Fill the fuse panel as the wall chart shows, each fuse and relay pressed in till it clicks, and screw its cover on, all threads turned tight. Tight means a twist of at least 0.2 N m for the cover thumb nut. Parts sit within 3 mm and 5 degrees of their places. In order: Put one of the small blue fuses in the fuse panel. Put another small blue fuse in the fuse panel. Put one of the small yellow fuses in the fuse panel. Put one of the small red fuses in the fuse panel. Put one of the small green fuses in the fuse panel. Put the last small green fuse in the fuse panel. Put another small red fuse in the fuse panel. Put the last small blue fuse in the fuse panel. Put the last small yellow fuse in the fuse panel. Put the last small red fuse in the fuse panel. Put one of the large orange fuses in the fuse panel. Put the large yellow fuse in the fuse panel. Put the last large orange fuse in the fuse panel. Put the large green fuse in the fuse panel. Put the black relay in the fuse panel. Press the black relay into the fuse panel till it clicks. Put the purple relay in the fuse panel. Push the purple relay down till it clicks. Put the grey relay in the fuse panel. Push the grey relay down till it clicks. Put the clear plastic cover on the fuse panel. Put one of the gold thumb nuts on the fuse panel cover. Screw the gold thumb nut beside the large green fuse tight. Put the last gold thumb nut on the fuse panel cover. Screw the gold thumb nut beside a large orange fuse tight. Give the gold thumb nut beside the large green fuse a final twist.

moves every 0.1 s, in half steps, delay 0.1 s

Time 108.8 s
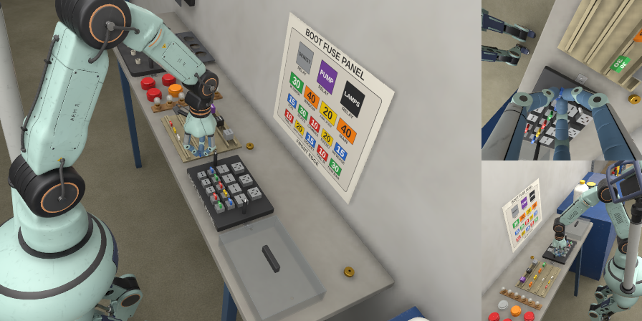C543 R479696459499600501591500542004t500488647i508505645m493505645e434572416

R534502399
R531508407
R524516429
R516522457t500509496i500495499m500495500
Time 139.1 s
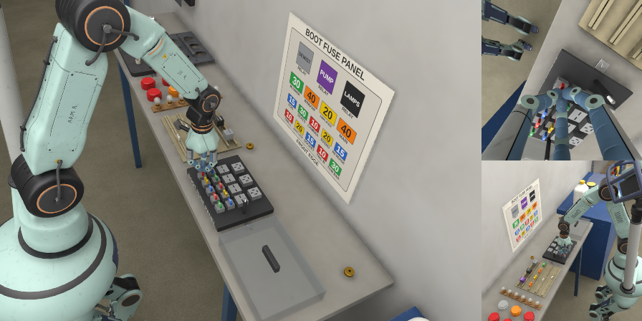C543 R479700452500600500591500542000t500493648i507504648m493504648e435572415

R500508500i494496496
R500510500i494496497
R500512500
R500514500
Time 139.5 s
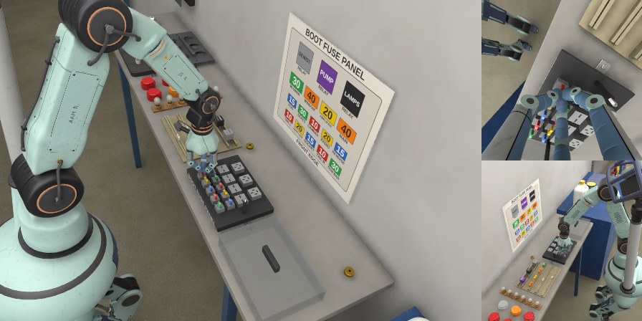C543 R480701452500600500591500542000t500494647i506504647m493504647e436572416

R499520498
R499524498t500513493i486492492m514492492
R497526497t500527481i469483474m531483474
Rt500538467i459477452m541477453
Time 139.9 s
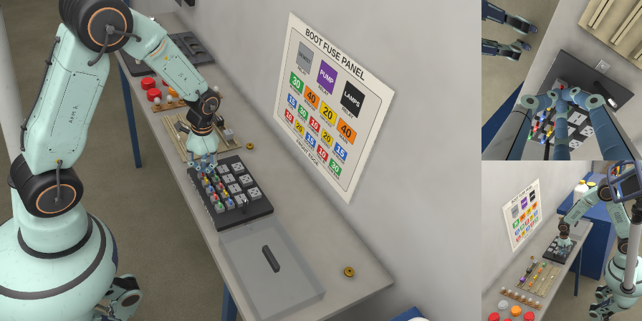C543 R480701452500600501591499542000t500494647i505503646m494503645e436573416

R499524498t500539465i458476448m542476449
Ri459476450m541476450
hold
hold
R499512498t500534471i462477457m538478457
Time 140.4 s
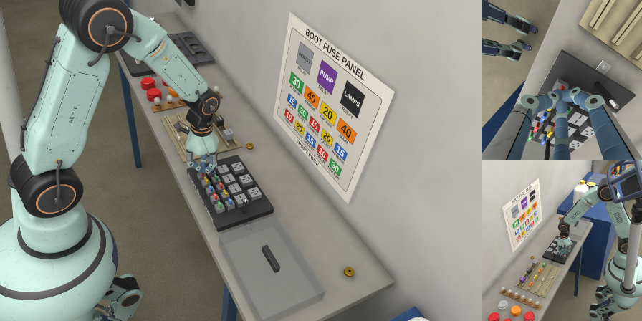C543 R479702452500600500591500542000t500495646i504503645m495503645e436573416

R499502498t500515487i479487481m521488481
R500500500t500491498i505502498m495503498
R500498500t500482501i516509502m485509502
R500490500
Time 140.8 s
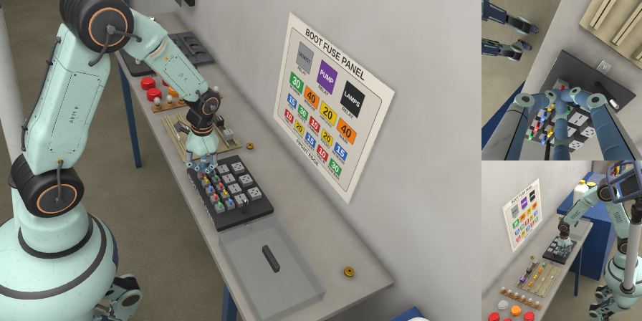C543 R479701452500600500591500542007t500487645i509505644m491505644e436573416

R500482500i511507503
R499470508
R500460521t500499500
R501462550
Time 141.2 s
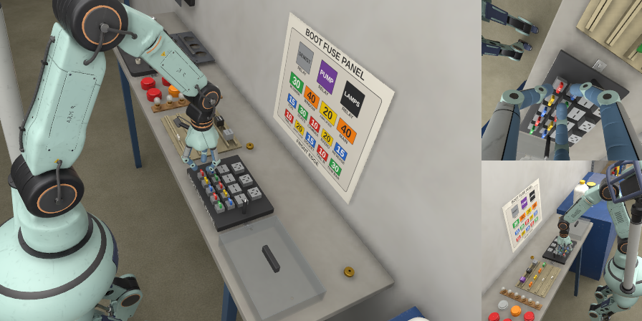C543 R479695454500600500591500542030t500477647i520512647m480512647e433571414

R501470578
R502484594
R502494601
R502502601
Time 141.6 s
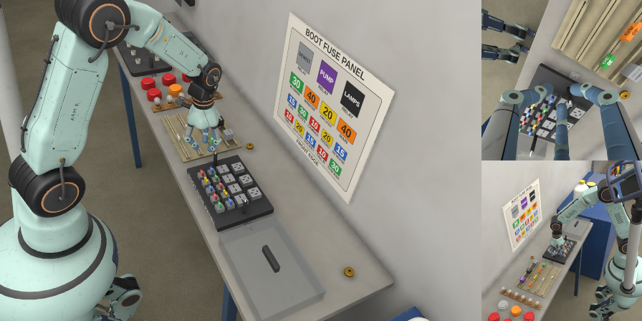C543 R480691473500600499591500542031t500477647i520512647m480512647e435574422

R501506599
R500512601
R501516599
R502524585
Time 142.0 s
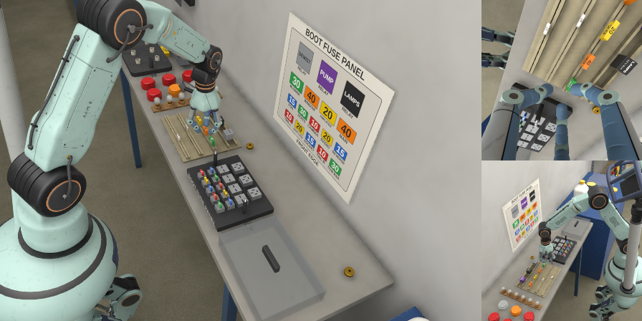C543 R480693495500600499591500542031t500477647i520512647m480512647e439582435

R502530570
R501530547
R500526524
R499520508
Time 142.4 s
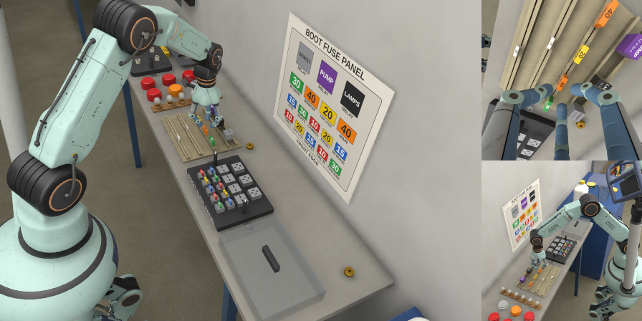C543 R480699506500600499591500542031t500477647i520512647m480512647e441589444

R500512503
R500506500
hold
hold
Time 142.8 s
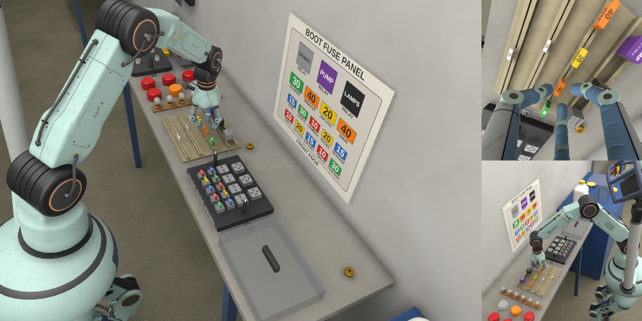C543 R479701506500600500591500542031t500477647i520512647m480512647e442590444

hold
R500508500
R500516500
R500520500
R500520500
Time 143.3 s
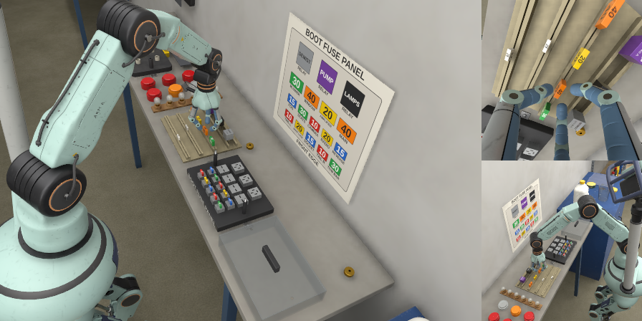C543 R479704506500600500591500542031t500477647i520512647m480512647e442591445

R500518500
R500512500
R500506500
R500504500
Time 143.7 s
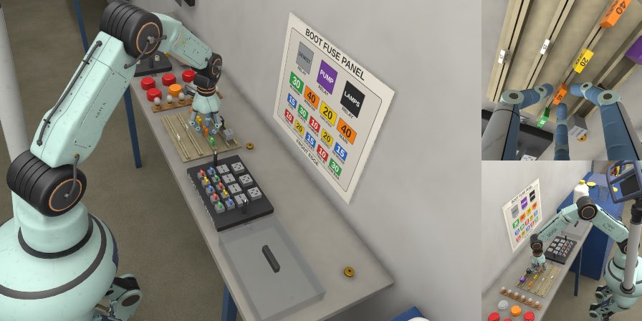C543 R479706506500600500591500542031t500477647i520512647m480512647e443592446

hold
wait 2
Rt500505500i495497500m505497500
hold
Rt500506500i495497500m505497500
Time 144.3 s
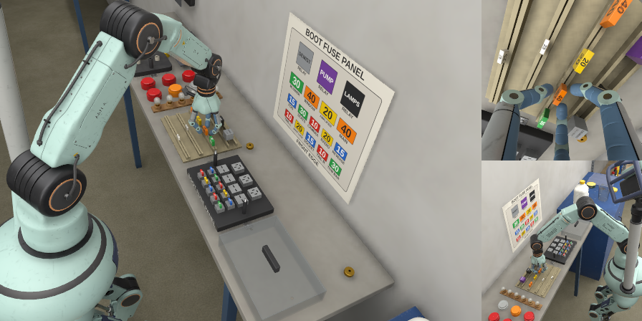C543 R479707506500600500591500542026t500479647i518511647m482511647e443592446

Rt500505500i495497500m505497500
Rt500505500i495497500m505497500
Rt500505500i495497500m505497500
Rt500500499i499499499m505497499
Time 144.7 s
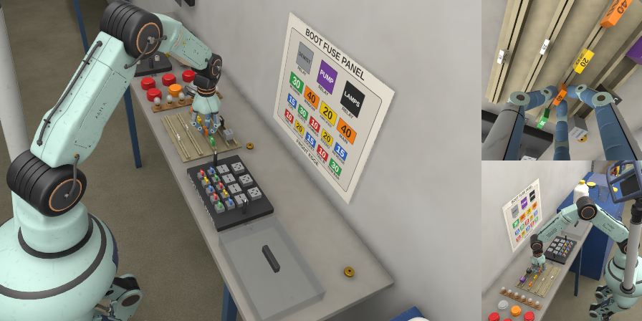C543 R479707506500600500591500542014t500485647i513508647m487508647e443592446

Rt500500499m506496499
Rt500502499i498498499m502498499
Rt500514494i485491492m513492492
Rt500525487i473484481m524485481
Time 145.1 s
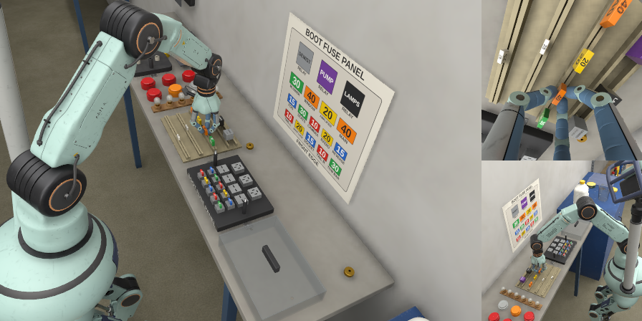C543 R479707506500600500591500542008t500485647i509506646m492506646e443592446

Rt500531480i469480472m531480471
R500496500i473481474m528480472
R500486500i473480474
R502470496i472481472m527479473
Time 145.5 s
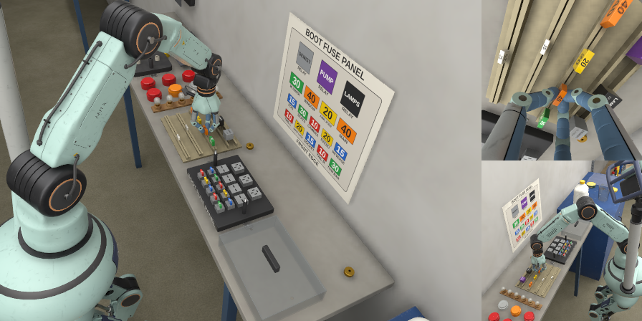C543 R479706506500600500591500542003t500487646i505506645m495506645e443592446

R504452489t500528481
R512442468i472481473m529480472
R523438441
R532444417
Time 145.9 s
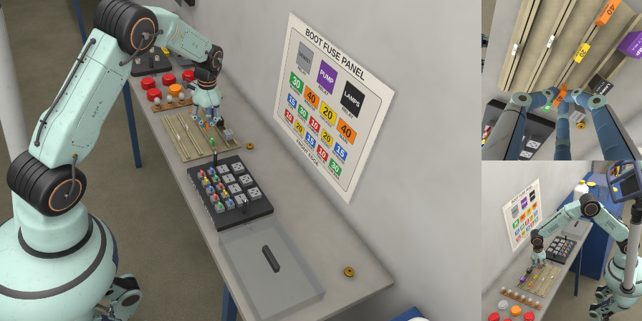C543 R481696501500600500591500542003t500487646i505506644m495506645e441585438

R536456403
R537470399
R539480398
R539486395
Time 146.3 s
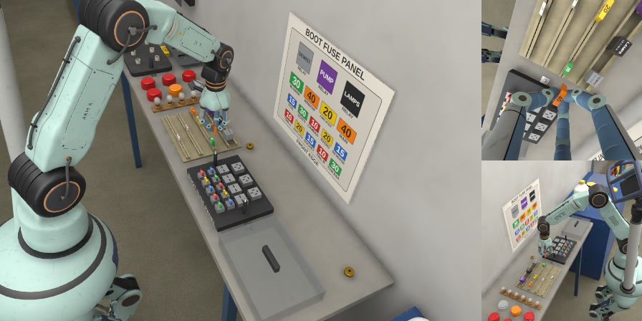C543 R489687481500600501591500543003t500487646i505506644m495506645e439577425

R541494394
R541502394
R539506395
R539512395
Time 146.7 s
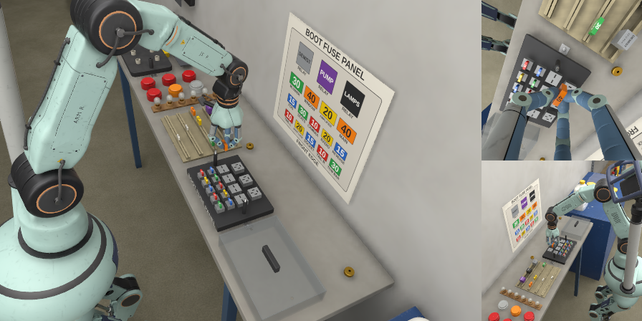C543 R498686458500600501591500542003t500487646i505506644m495506645e440574415

R539518398
R537524405
R533532413
R525538434
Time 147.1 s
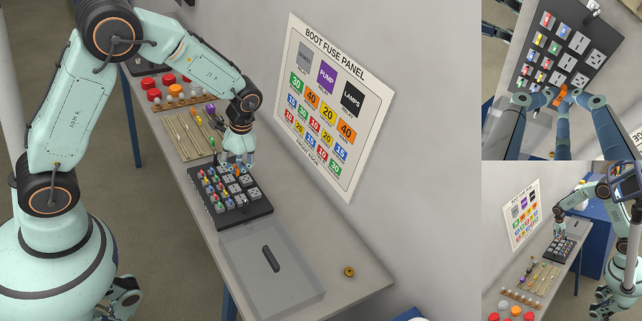C543 R507691436499600501591500542003t500487646i505506644m495506645e444575409

R514540461
R507532483
R502520496
R500510500
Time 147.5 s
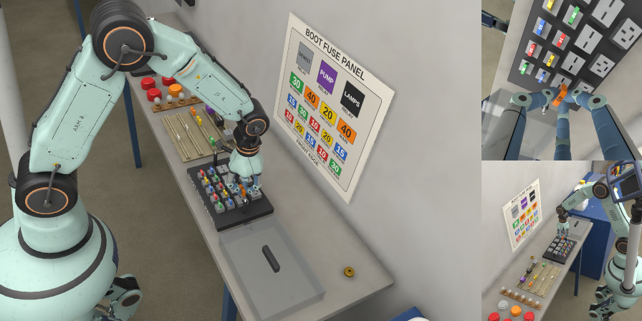C543 R510698429499600501591500542003t500487646i505506644m495506645e449577409

hold
hold
R500504503t500531478i469479468m532478466
R500506506500502500500t500534475i466478463m534477461
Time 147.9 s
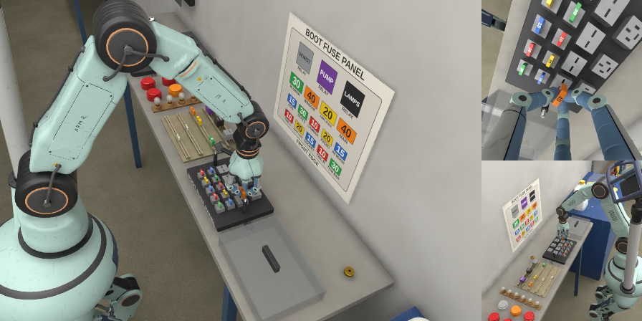C543 R510699429500600500591500542003t500487646i505506644m495506645e449578409

Rt500534474i466477462m535477460
R498502501
R500504500
R500506500
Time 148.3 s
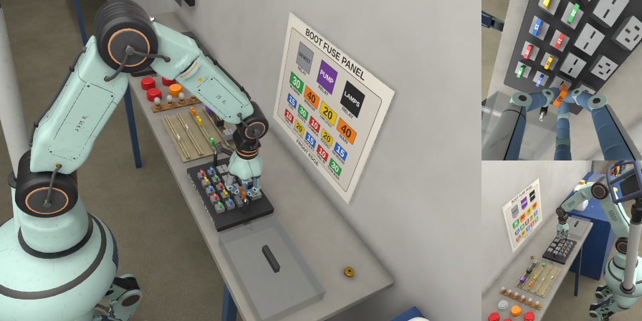C543 R510700429500600500591500542003t500488646i505506644m495506645e450578410

R500506500
R500506500
R500506500
R500506500
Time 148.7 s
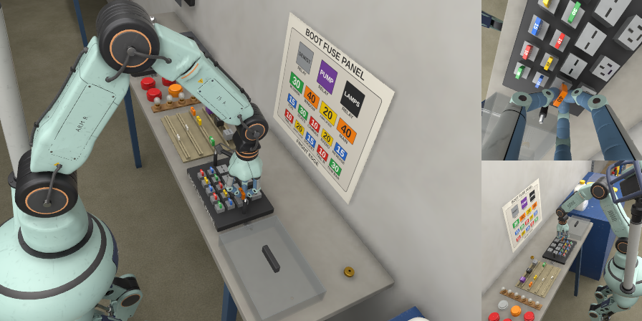C543 R510701429500600500591500542003t500488646i505506644m495506645e450578410

R501506502
hold
hold
R500508500
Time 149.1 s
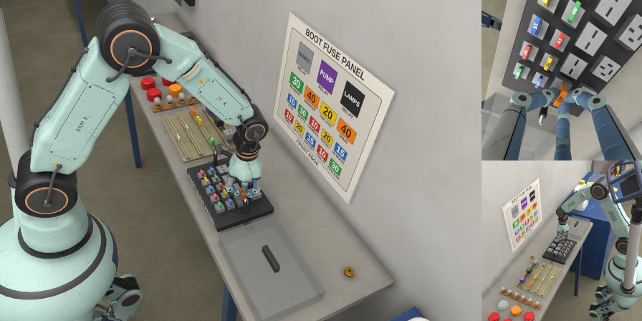C543 R510701429500600500591500542003t500488645i505506644m495506645e450579410

R500510500
R500516500
R501518502
R501522502t500533475
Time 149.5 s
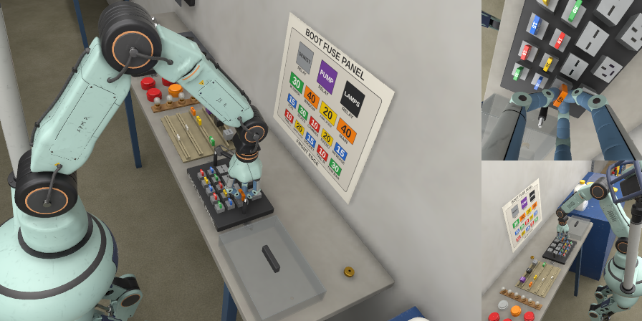C543 R510703429500600500591500542003t500488645i505506644m495506645e451579410

R500528500
R501526502
R501522502m534476461
hold
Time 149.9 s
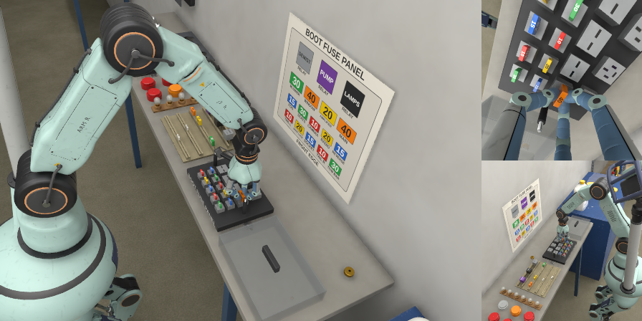C543 R510704429500600500591500542002t500489645i505507644m496507644e452580410

hold
R501516502
R501510502
R501504502
R501498502
R501496502
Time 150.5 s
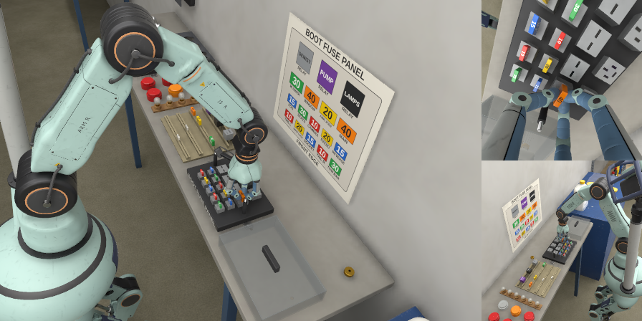C543 R510704429500600500591500542003t500488645i505507644m495507645e451580410

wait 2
R501498502t500518489i480486484m520486483
R501500502t500501500i499500500m501500500
Rt500498500i502501500m498501500
R500496500t500497500i503502500m497502500
R500490500t500491499i510504500m490505500
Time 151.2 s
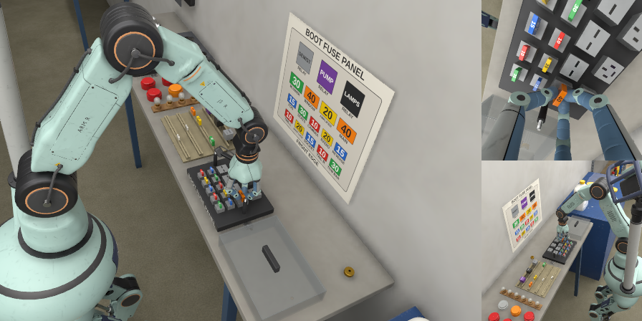C543 R510703429500600500591500542010t500484646i508508645m492509645e451579410

R498482501t500489500i511504501m489504501
R493468514t500493501i510503502m490503501
R488458529t500499501m494501501
R477456556i503500501
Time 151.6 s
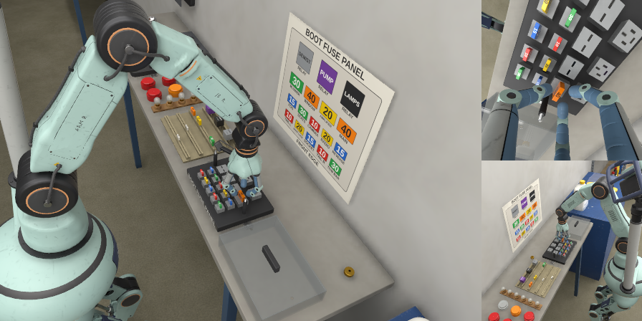C543 R508697432500600500591500542029t500476646i518512646m482512646e447577410

R468464583t500501500i502500500m498500500
R463472598
R460480601
R460486603
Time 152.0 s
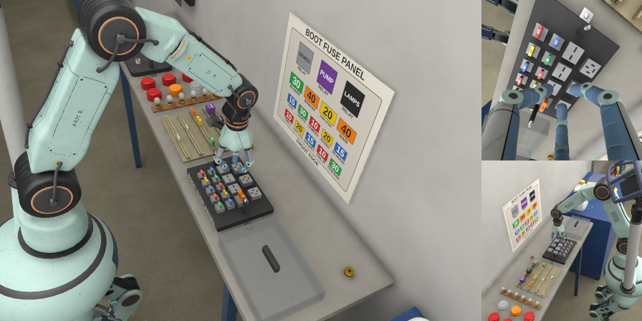C543 R501690452500600500591500542031t500477646i520512646m480512646e442575415

R460494601
R461496602
R461498602
R460502603
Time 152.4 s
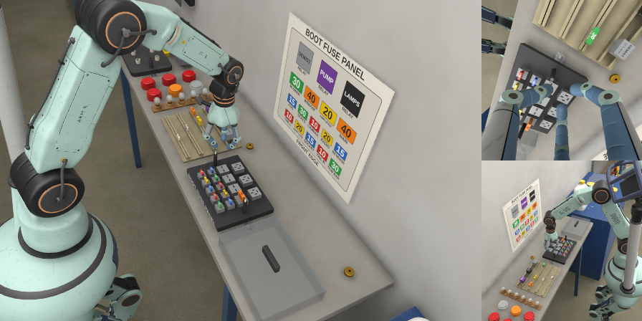C543 R492689474500600499591500542031t500477646i520512646m480512646e440577424

R460504603
R461506602
R460510603
R460516601
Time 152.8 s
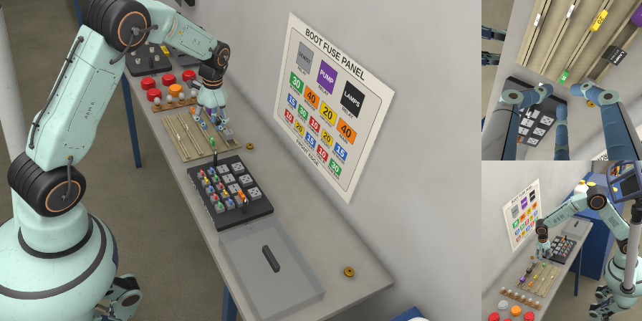C543 R483690496500600499591500542031t500477646i520512646m480512646e440583435

R461520599503498500500
R465526591
R469532577
R478534554
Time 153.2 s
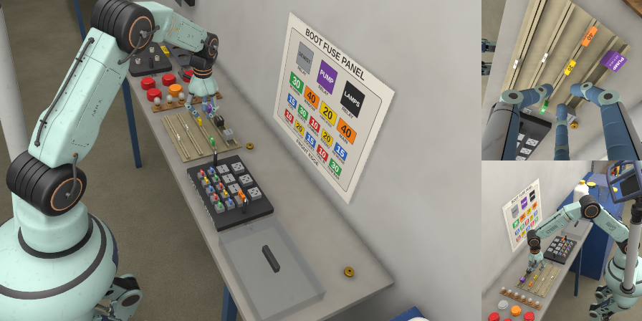C543 R475696515500600500591500542031t500477646i520512646m480512646e439591448

R488532532
R498522513
R500514503
hold
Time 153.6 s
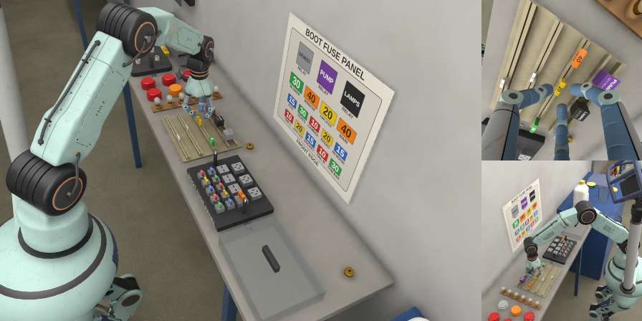C543 R473701520500600500591500542031t500477646i520512646m480512646e440595452

hold
hold
R502508499
R502516499
R500522500
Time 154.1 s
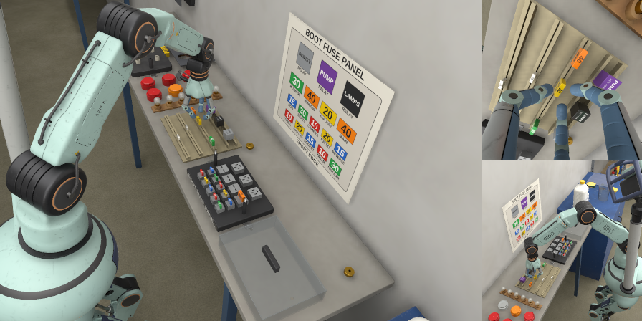C543 R473703519500600500591500542031t500477646i520512646m480512646e440596452

R500522500
R500518500
R500512500
R500506500
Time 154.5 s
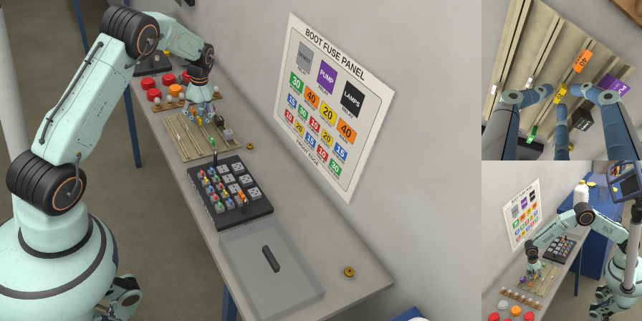C543 R473706519500600500591500542031t500477646i520512646m480512646e440598453

hold
hold
R500500500t500505500i496498500m504498500
hold
Rt500505500i496498500m504498500
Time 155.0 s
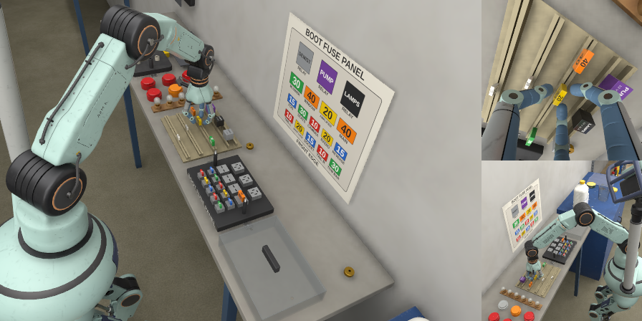C543 R473707519500600500591500542027t500479646i519511646m481511646e441598453

Rt500505500i496498500m504497500
Rt500505500i496498500m504497500
Rt500505500i496498500m504497500
Rt500503500i496497500m504497500
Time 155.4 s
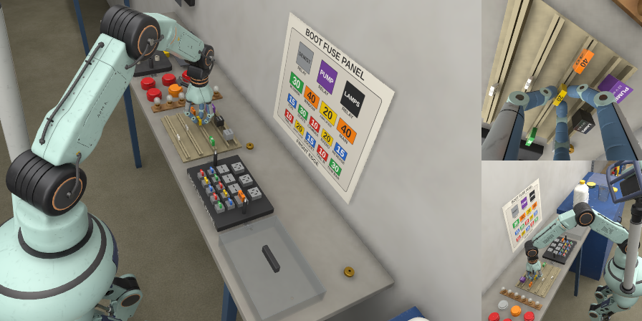C543 R473707519500600500591500542016t500485647i514509647m486508647e441598453

Rt500499500i496497500m500500499
Ri495497500m499500500
Ri495496499
Rt500506497i494496496m506496497
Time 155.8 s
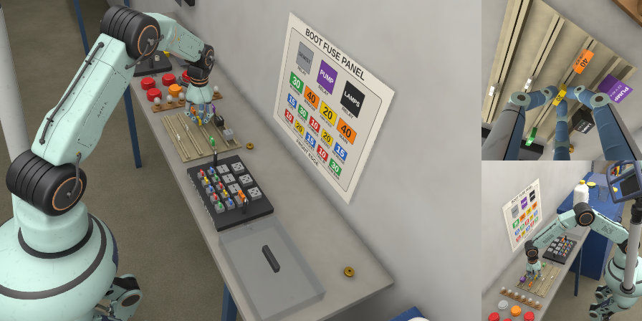C543 R473707519500600500591500542014t500484647i510507647m486508647e441598453

Rt500518491i482489487m520489488
Rt500527484i473483476m530483477
Rt500529481i473481474m527482476
Ri472481473m526482475
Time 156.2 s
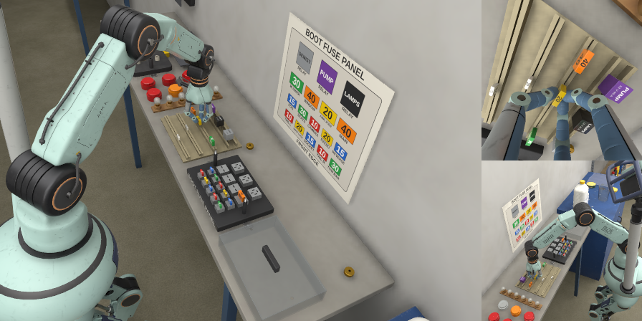C543 R473707519500600500591500542004t500487646i505506644m494506643e441598453

R500494500
R500482500t500527482
R502466496
R505452485
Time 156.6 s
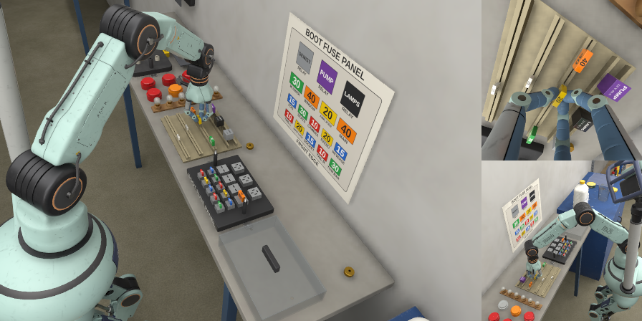C543 R473704519500600500591500542003t500487646i504506644m494506643e440596452

R516442460
R525442437
R532448417
R535462409
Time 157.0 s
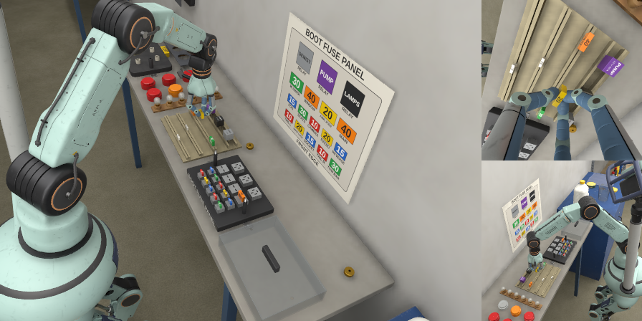C543 R478691507500600501591500542003t500487646i504506644m494506643e439586441

R537472405
R538480404
R537488402497500500500
R537494402
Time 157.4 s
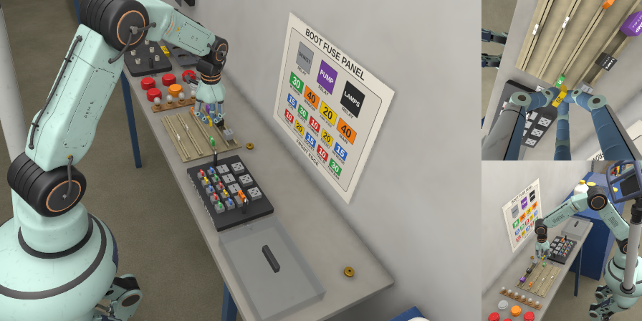C543 R486686489500600501591500543003t500487646i504506644m494506643e439579428

R537498402
R539500401
R539500401
R539502401
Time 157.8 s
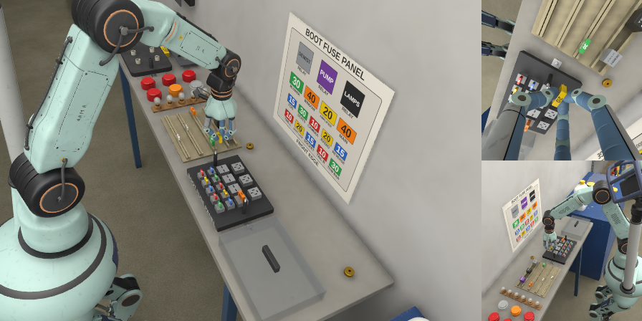C543 R494686467500600501591500543003t500487646i504506644m494506643e439575419

R539512401
R535522406
R532534417
R526544435
